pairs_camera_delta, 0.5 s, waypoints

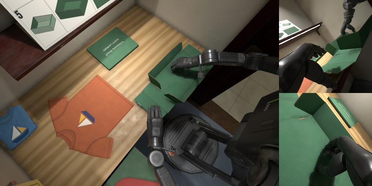R 243 -130 965, -7 36 93, -95 -31 5, 37, tips 15 20 124, 21 72 126, 4 73 125, -12 73 122, -28 75 110. L 89 124 816, -1 -37 93, -6 93 37, 93, tips 15 7 124, 21 -101 126, 4 -101 125, -13 -102 122, -27 -100 105. Base. Camera 857, 6 -35 -93

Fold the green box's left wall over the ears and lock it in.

R: position x=+1 y=+6 z=+13 rotation rx=-0.2 ry=+0.3 rz=+0.1 grip=-15 thumb thumb_x=+2 thumb_y=+6 thumb_z=-1 index index_x=+0 index_y=+3 index_z=+0 middle middle_x=+0 middle_y=+1 middle_z=+0 ring ring_x=+0 ring_y=+0 ring_z=+0 little little_x=+0 little_y=+1 little_z=+0 | L: position x=+20 y=-26 z=+16 rotation rx=+1.6 ry=+0.0 rz=+0.2 grip=-1 thumb thumb_x=+0 thumb_y=+0 thumb_z=+0 index index_x=+0 index_y=+1 index_z=+0 middle middle_x=+0 middle_y=+0 middle_z=+0 ring ring_x=+0 ring_y=+0 ring_z=+0 little little_x=+0 little_y=-2 little_z=+0 | base forward=+0 left=+1 turn_left=+0.0
